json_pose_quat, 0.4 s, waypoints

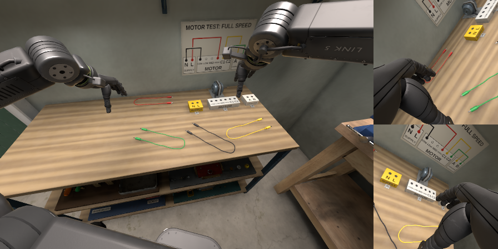R 564 -70 332, 0 0 -100, 100 0 0, 81, tips 13 -10 103, 18 89 104, 3 90 105, -11 90 102, -24 88 86. L 458 338 286, 0 0 -100, -100 0 0, 81, tips 13 10 103, 18 -89 104, 3 -90 105, -11 -90 102, -24 -88 86. Base. Head 12 47. Camera 131 18 578, 67 14 -73, 20 -98 0
{"right": {"position": [0.564, -0.070, 0.332], "rotation": [0.000, -0.707, -0.707, 0.001], "gripper": 0.081, "thumb": [0.013, -0.010, 0.103], "index": [0.018, 0.089, 0.104], "middle": [0.003, 0.090, 0.105], "ring": [-0.011, 0.090, 0.102], "little": [-0.024, 0.088, 0.086]}, "left": {"position": [0.458, 0.338, 0.286], "rotation": [0.000, 0.707, -0.707, 0.000], "gripper": 0.081, "thumb": [0.013, 0.010, 0.103], "index": [0.018, -0.089, 0.104], "middle": [0.003, -0.090, 0.105], "ring": [-0.011, -0.090, 0.102], "little": [-0.024, -0.088, 0.086]}, "base": [0.000, 0.000, 0.000], "head": [0.205, 0.819]}

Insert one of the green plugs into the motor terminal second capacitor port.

{"right": {"gripper": 0.071, "index": [0.014, 0.089, 0.104], "middle": [0.003, 0.052, 0.093], "ring": [-0.011, 0.054, 0.097], "little": [-0.022, 0.068, 0.092]}}
